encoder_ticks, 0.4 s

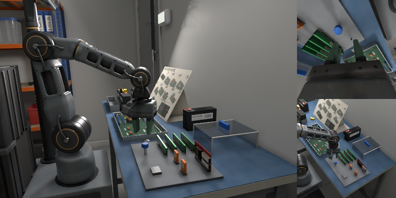R joints 14 -18 134 1 64 -73, 309 -57 92, 0 1 -100, -86 52 0, 38. Torso joints 402. Base. Camera 152 -783 362, 24 95 -21, 97 -25 -3
2202,1840,3575,2057,2778,1219,38,402,0,0,2048

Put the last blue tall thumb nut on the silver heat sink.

2286,1874,3574,2049,2746,973,38,402,0,0,2048
